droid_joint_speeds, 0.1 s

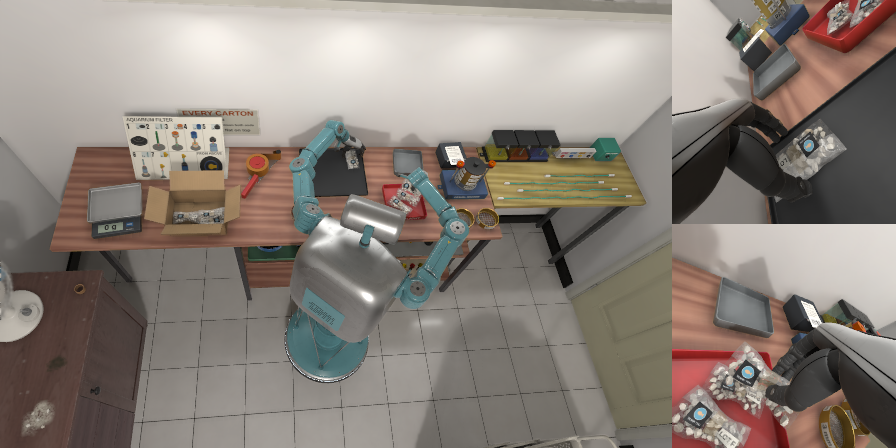R joints 101 5 -92 72 58 -76 73, 615 25 130, 0 1 -100, 100 -1 0, 13, tips 15 28 124, 21 56 126, 5 58 125. L joints 73 45 -49 52 90 -69 -49, 630 387 44, 0 0 -100, -72 69 0, 70, tips 15 -5 124, 21 -89 125, 4 -89 125. Torso joints 276. Base. Camera -601 -218 1734, 44 22 -87, 59 -80 10

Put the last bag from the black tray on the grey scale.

[0.00, 0.00, 0.00, 0.00, 0.00, 0.00, 0.00, 1.00, 0.000, 0.000, 0.000, 0.000, 0.000, 0.000, 0.000, 0.000, 0.000, -0.08, -0.07, 0.02, -0.13, 0.00, 0.09, -0.12, 0.28, 0.000, 0.000, 0.000, 0.000, 0.000, 0.000, 0.000, 0.000, 0.000, 0.000, 0.000, 0.000, 0.00]
